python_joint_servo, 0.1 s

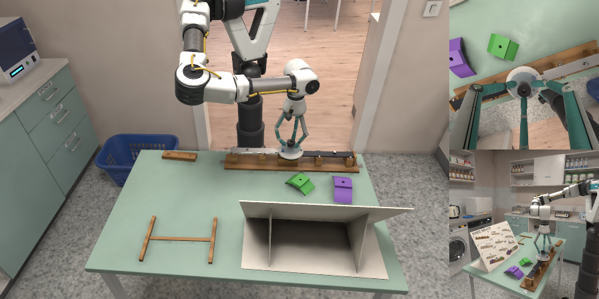R joints 73 25 -95 108 -109 84 70, 361 16 115, 0 0 -100, -97 -26 0, 38, tips 0 -26 199, 22 13 199, -22 12 200. Torso joints 499. Base. Camera 1171 -495 877, -74 22 -64, 34 94 -7
arm.servo_j([1.267, 0.432, -1.657, 1.890, -1.905, 1.467, 1.229])
arm.gripper.move(0.038)
arm.move_thumb(0.000, -0.026, 0.199)
arm.move_index(0.022, 0.013, 0.199)
arm.move_middle(-0.022, 0.012, 0.200)
torso.move(0.499)
base.move(0.000, 0.000, 0.000)

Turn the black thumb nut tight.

arm.servo_j([1.325, 0.423, -1.722, 1.892, -1.871, 1.415, 0.569])
arm.move_thumb(0.000, -0.025, 0.199)
